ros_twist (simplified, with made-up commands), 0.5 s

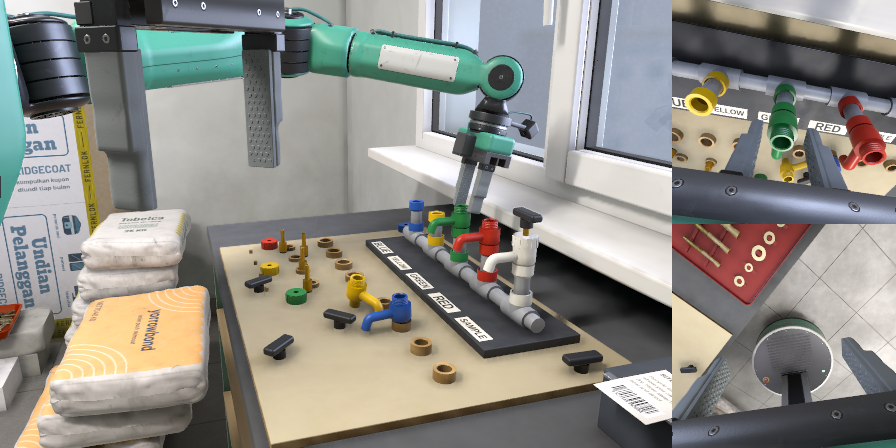R 557 -38 345, 0 0 -100, 0 -100 0, 110. L 567 650 159, -18 -16 -97, 65 -76 0, 41. Base. Camera 760 -305 403, -40 87 -28, 91 41 -2

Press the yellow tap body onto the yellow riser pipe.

right_twist: {linear: {x: 0.000, y: 0.000, z: 0.000}, angular: {x: 0.00, y: 0.00, z: 0.00}}
right_gripper: {position: 0.110}
left_twist: {linear: {x: -0.049, y: -0.071, z: 0.055}, angular: {x: -0.19, y: -0.22, z: -1.46}}
left_gripper: {position: 0.044}
cmd_vel: {linear: {x: 0.000, y: 0.000}, angular: {z: 0.000}}
